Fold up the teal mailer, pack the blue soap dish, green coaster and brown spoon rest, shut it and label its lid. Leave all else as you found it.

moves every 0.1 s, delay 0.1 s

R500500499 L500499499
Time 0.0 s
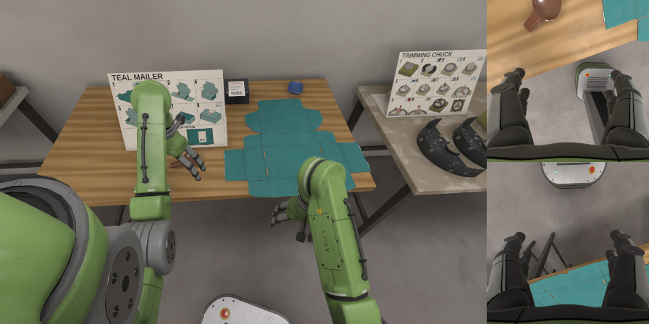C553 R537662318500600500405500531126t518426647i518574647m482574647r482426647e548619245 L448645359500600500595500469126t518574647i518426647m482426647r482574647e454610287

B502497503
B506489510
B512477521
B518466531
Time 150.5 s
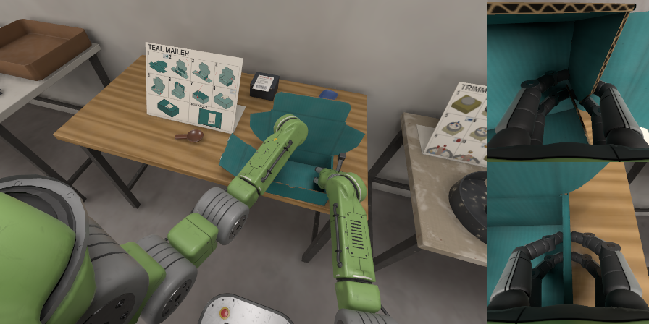C553 R574674370519572567597499474006t518488643i518510644m482510643r482489644e552628252 L517678380478596515409474532000t518509647i518496644m482497644r482510647e486619309

R500515498504500499500t500500501m500498499r500505498
R500517498504500498500i500496498
R500519498505500498500i500497499r500505499
hold
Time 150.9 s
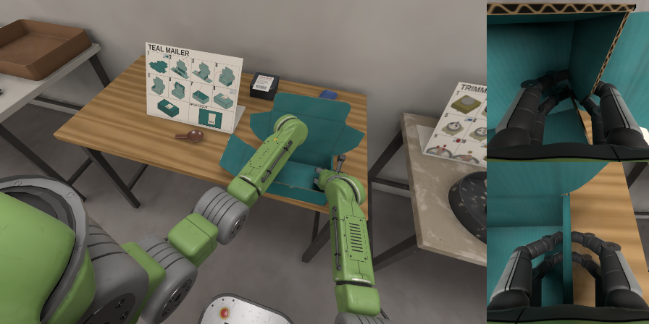C553 R574674371519571568597499474007t518488644i518511644m482511643r482489644e552628252 L517678380478596515409474531000t518509647i518496644m482497644r482510647e486619309

R500519498505500498500
Rm500498500
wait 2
R500521498507501497500r500504498
R500524498508501497500
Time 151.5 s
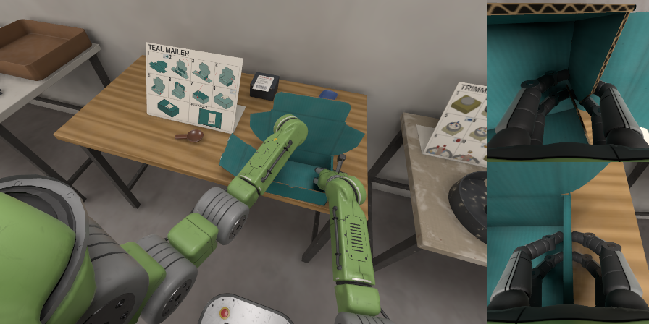C553 R574674371519570569597499475007t518488644i518511644m482511644r482489644e552628252 L517678380478596515409474531000t518509647i518496644m482497644r482510647e486619309

R500527497509500497500
R501529496509501496500
Rr500503499
R502532494505502495500m500496498
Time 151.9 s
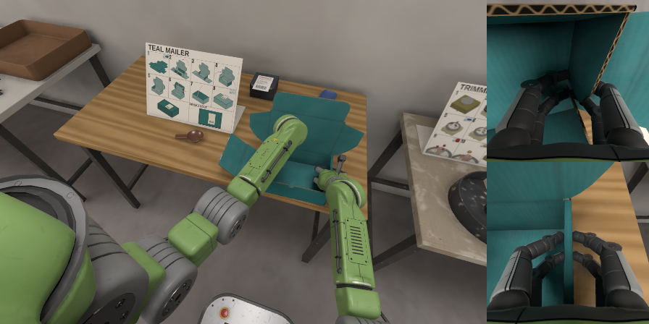C553 R573673372517567573597502476009t518488644i518513645m482513645r482491643e551629252 L517678381478596516409474531000t518509647i518496644m482497644r482510647e486620310

Rm500495498
hold
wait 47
Rt500503499i500489496m500491497r500506498
Rt500512494i500477488m500478489r500518491
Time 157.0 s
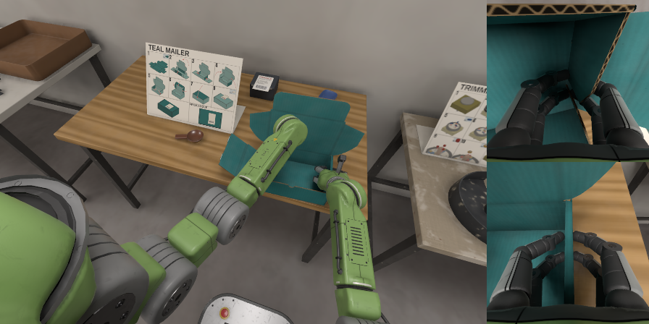C553 R573673372516566573597502476009t518488644i518514645m482514645r482491643e551629251 L517678381478596516409474531000t518509647i518496644m482497644r482510647e486619310

Rt500521487i500464477m500466478r500530480
Rt500518489m500466478
hold
Rr500529481
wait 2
R502526494499502496500t500509495i500481490m500482491r500516491
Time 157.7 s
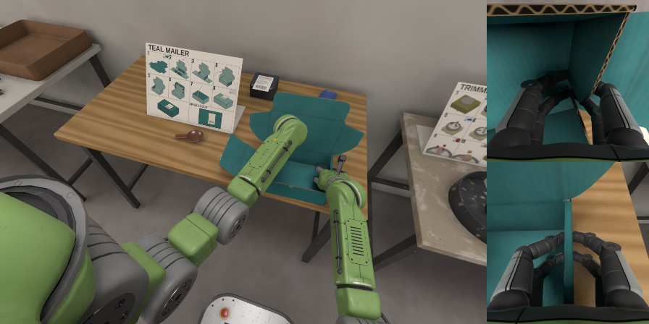C553 R573673372516566573597502476003t518493642i518512644m482512644r482493642e551629251 L517678381478596516409474531000t518509647i518496644m482497644r482510647e486620310

R502519494495502497500t500499500i500499500m500499500r500501500
R501517495497502497500i500501500m500501500r500499500
Rt500499500i500502500m500502500
Rt500499500i500502500m500503500r500500499
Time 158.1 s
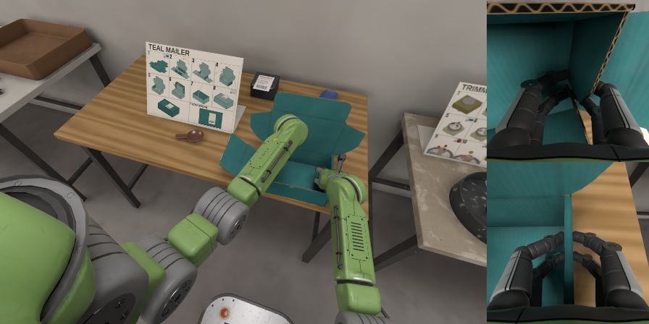C553 R574674370518572567597499475007t519490643i518513645m482513644r482490644e552628252 L518678380478596515409475532000t518509647i518496644m482497644r482510647e486619308

Rt500498500i500502500m500503500r500499499
Rt500492502i500506501m500506501r500492501
Rt500488503i500507502m500506502r500488503
Ri500506502m500506502r500488503
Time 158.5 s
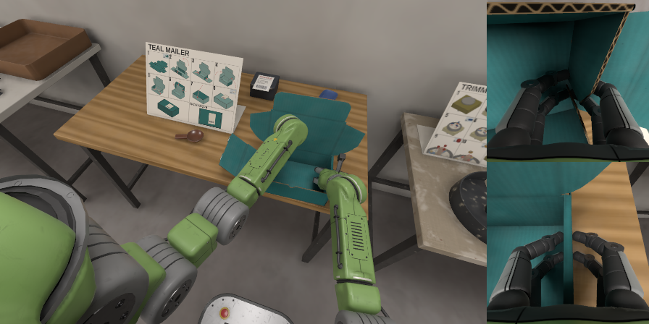C553 R574674371518572567597499475016t519485644i518517645m482517645r482485644e552628253 L517678380478596515409474532000t518509647i518496644m482497644r482510647e486619308

R500511498t500494502i500505501m500505501r500493502
R500505498502501499500t500496501i500506501m500506501r500495501
R501498498500501500500
R501491499500501501500t500498500i500503500
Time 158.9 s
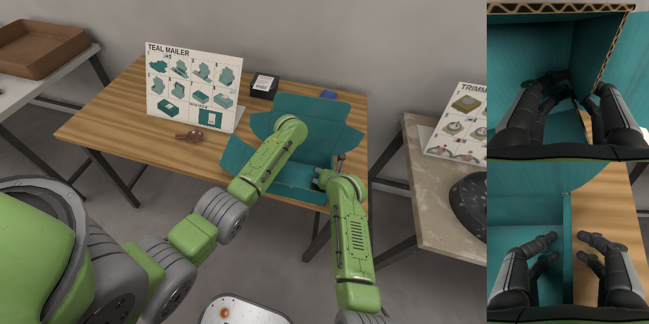C553 R574674370518573566597499475032t519476646i518524647m482524646r482475647e552627253 L517678380478596515409474532000t518509647i518496644m482497644r482510647e486619308

R500486500499501501500
R500490500
R500496501500500500500
Rr500502499
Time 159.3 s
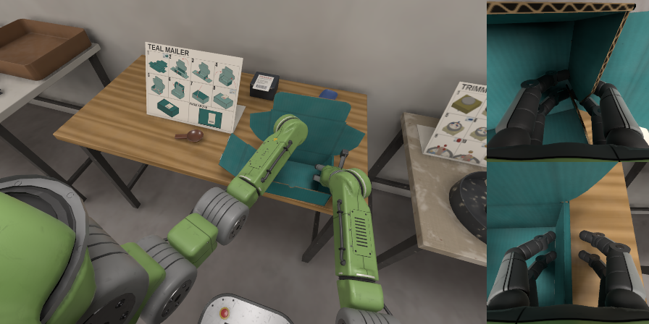C553 R574670369517574564597500474035t519474646i518526647m482526647r482472647e552626253 L517678380478596515409474532000t518509647i518496644m482497644r482510647e486619308

hold
Rt500502500i500497500m500497500
R500502502500500499500t500508500i500492500m500491500r500501500
R500504503499500498500t500502500i500496499m500496499r500505499
R500505503499499498500t500510496i500483494m500483494r500520494
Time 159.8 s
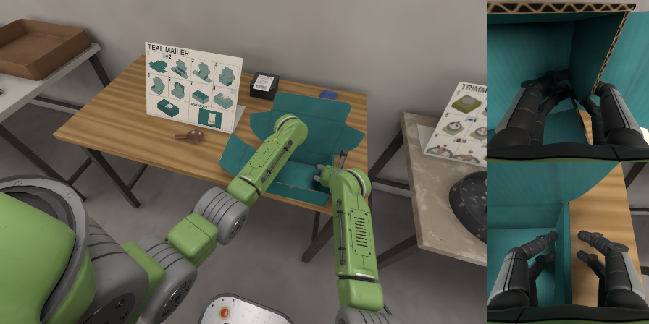C553 R574671370518574564597499474025t519479646i518521646m482520647r482473647e552626254 L517678380478596515409474532000t518509647i518496644m482497644r482510647e486619308

R500505503499499498500t500519491i500471485m500471485r500535485
Rt500526486i500464478m500464478r500540478
R499501501501500499500t500517491i500475485m500476485r500527485
R499508500503500499500m500476486r500527485
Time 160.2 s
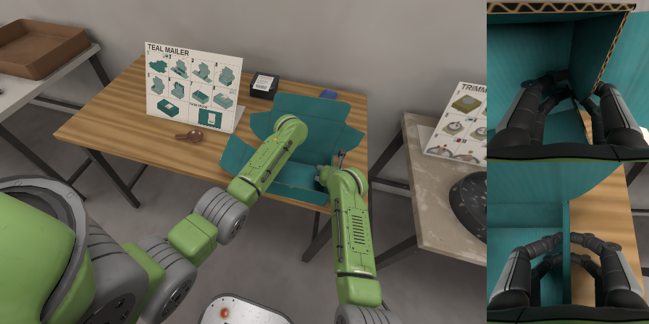C553 R574672371519574564597497475003t519489642i518508641m482507641r482488642e552626254 L517678380478596515409474532000t518509647i518496644m482497644r482510647e486619308

R499515500505500498500t500517490i500474484m500475484r500529483
R499518499505500498500t500517491r500528484
R499521499503500499500m500475485
R500524498502499499500
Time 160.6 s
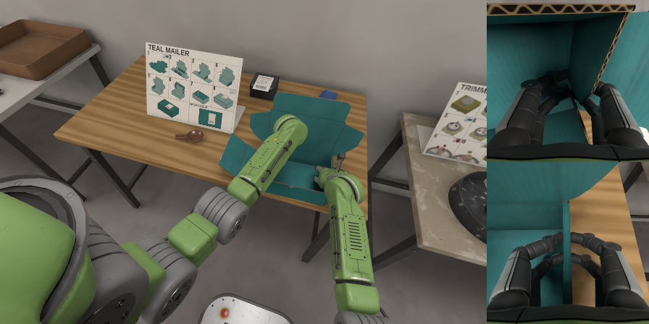C553 R574673372521568570597497474003t519490642i518508641m482508639r482489640e552628253 L517678381478596516409474531000t518509647i518496644m482497644r482510647e486619309

R500527498501499499500
R500527498500500499500
hold
R500527498
hold
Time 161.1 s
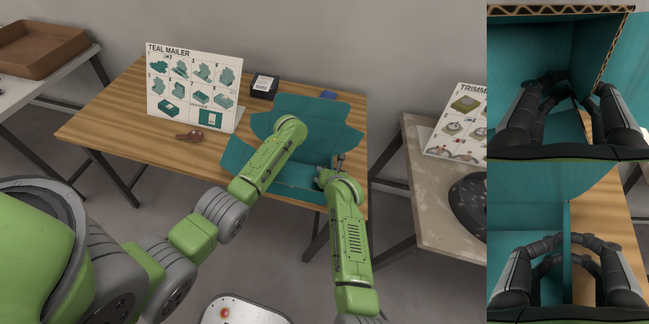C553 R574673372520567571597498475003t519490642i518508641m482508639r482489640e552629252 L517678381478596516409474531000t518509647i518496644m482496644r482510647e487619310

R500525498
R500511499496500500500
R501498499493500501500t500513494i500479489m500480491r500521491
R501496499t500504498i500492497m500493497r500508497
R500498500t500500499i500501500m500500499r500501499
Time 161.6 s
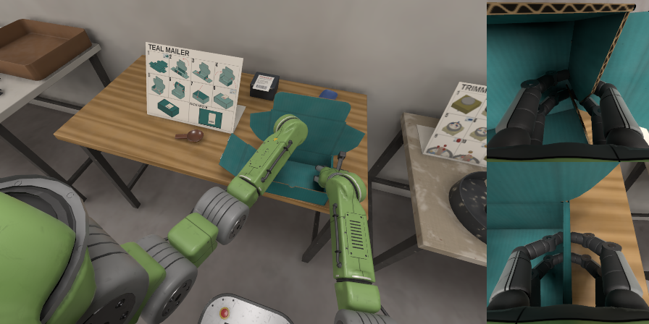C553 R574672371519573566597497475003t519489642i518508641m482508641r482488642e552627253 L517678380478596515409474532000t518509647i518496644m482497644r482510647e486619308

R500505500503500498500t500500499i500500499
R500513500504500498500i500499499
R499516499504500499500
R499515499t500502500
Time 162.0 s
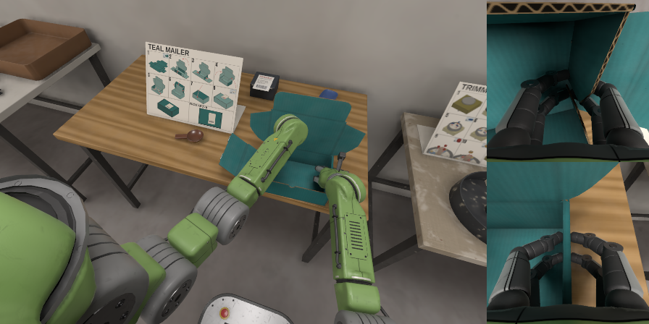C553 R575674371521570569597497475006t519487642i518510641m482509640r482487641e552628252 L517678380478596515409474532000t518509647i518496644m482497644r482510647e486619308

R500519498502500499500i500498500r500504499
R500522498503500498500m500497500
R500522498t500502499m500497499r500505498
Rt500503499i500497499
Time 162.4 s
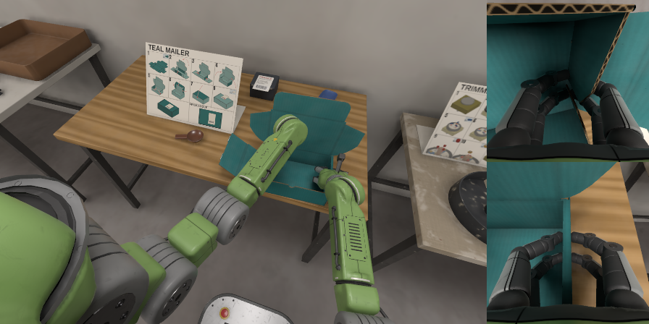C553 R574674372520569569597497475007t519488642i518511642m482509640r482487641e552628253 L517678381478596516409474531000t518509647i518496644m482497644r482510647e486619309

R501522498504501498500i500496499m500496498r500505498
Rr500505498
Ri500495498
R501519498t500500499i500498498m500498498r500503498
R501506498501501499500t500498499i500499498m500499498r500502498
R501493499497501500500m500499499
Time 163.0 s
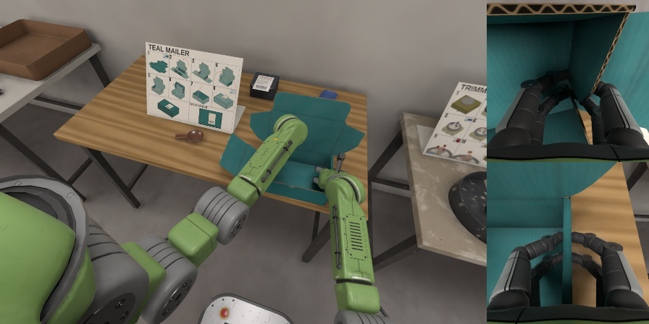C553 R574674371519571568597497476007t519488642i518511641m482510640r482487641e552628253 L517678381478596515409474532000t518509647i518496644m482497644r482510647e486619309

R501489501t500498500i500499499m500499499r500502499
R500492501
R499506499504501498500
R499514500505500498500i500501500m500501500
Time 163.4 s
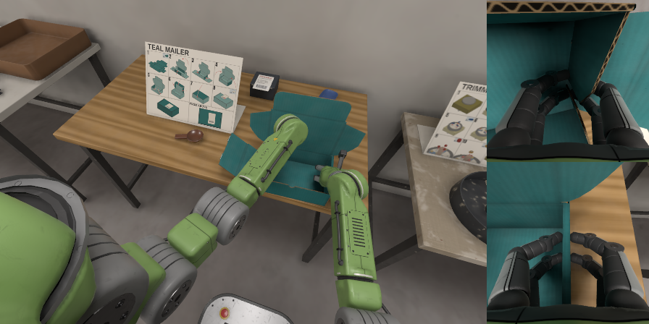C553 R574672371520572566597497475009t519486642i518510640m482509639r482486641e551627253 L517678380478596515409474532000t518509647i518496644m482497644r482510647e486619308

R499516499504500499500
R500514499503500499500
R500519499
R500522498503500499500i500501501m500500501
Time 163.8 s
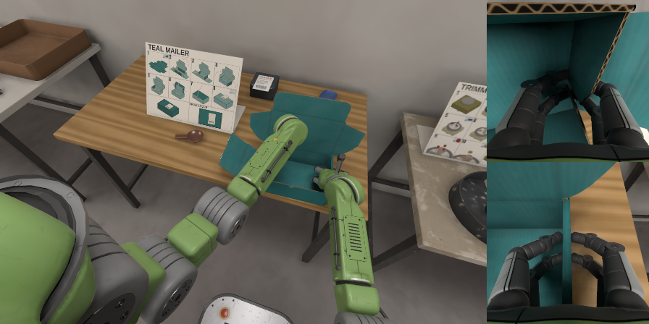C553 R574674372520569569597497475010t519486642i518511641m482510639r482487640e552628253 L517678380478596515409474532000t518509647i518496644m482497644r482510647e486619309

R500522498
hold
hold
hold
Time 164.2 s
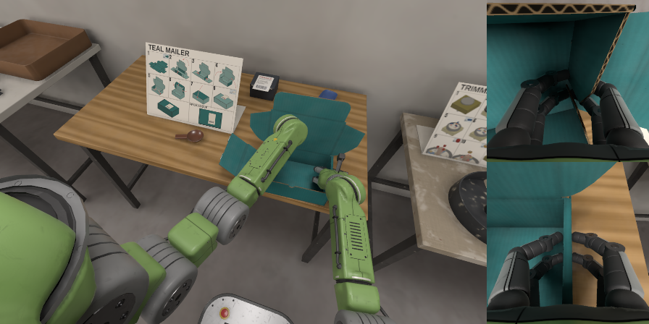C553 R574674372518571568597498476011t519486642i518513642m482511640r482487640e552628253 L517678381478596516409474532000t518509647i518496644m482497644r482510647e486619309

R501524498507501497500r500501500
R501526498509501496500t499493505i500507505m500511506r500490506
Rt499495505i500504505r500489506
R502529496i500508504
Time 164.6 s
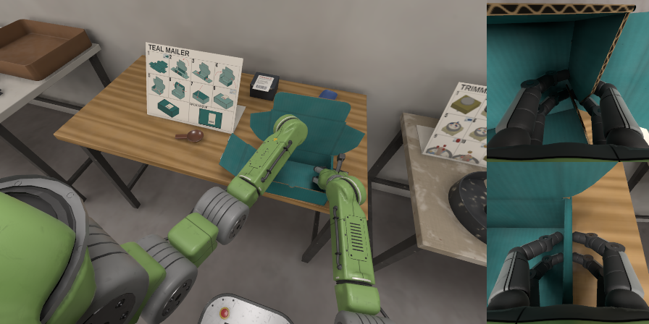C553 R574674373517568571597499477018t519482644i518516644m482516644r482483644e552628253 L517678381478596516409474531000t518509647i518496644m482497644r482510647e486619309

Rt500503501
Rt500504500
Rt500505500
Rt500505500
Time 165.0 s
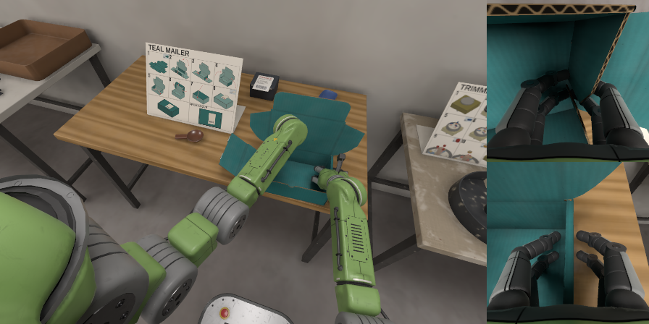C553 R574674373516568571598500478022t518484646i518522647m482522646r482477646e552628253 L517678381478596516409474531000t518509647i518496644m482496644r482510647e486619309

Rt500505500
Rt500505500
Rt500505500
Rt500505500
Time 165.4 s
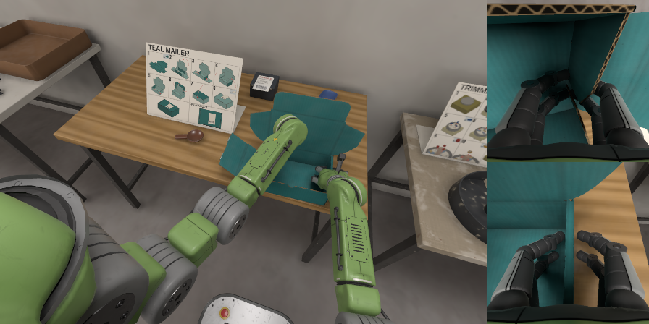C553 R574674373516568571598500478016t518490646i518522647m482522646r482477646e552628253 L517678381478596516409474531000t518509647i518496644m482496644r482510647e486619309

Rt500502500
Rt500503498i500494498m500496499r500504499
Rt500505497i500490497m500492498r500508498
hold
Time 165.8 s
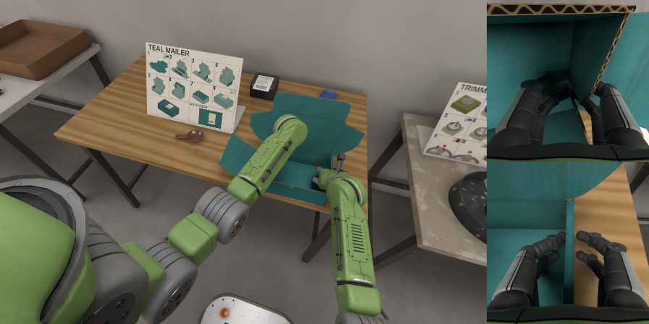C553 R574674373516568571598499478009t518492646i518517645m482519645r482480645e552628253 L517678381478596516409474531000t518509647i518496644m482496644r482510647e486619309

Rt500505498m500494499r500506499
Rt500506498i500496499
hold
Rt500506498i500496499m500498499r500502500
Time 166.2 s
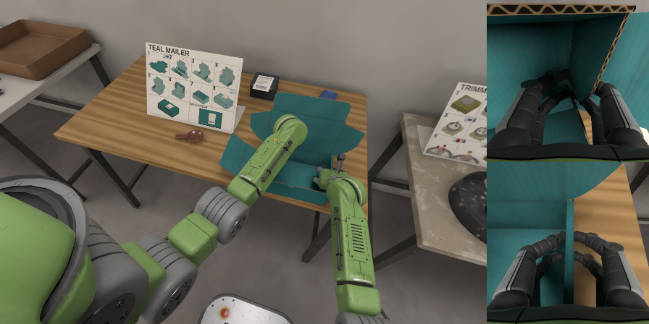C553 R574674373516568571598499478006t518493646i518515645m482514644r482486644e552628253 L517678381478596516409474531000t518509647i518496644m482496644r482510647e486619309

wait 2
Rt500510495i500489496m500492497r500507497
Rt500516492i500481492m500483493r500515493
Rt500518490i500479490m500481491r500516492
hold
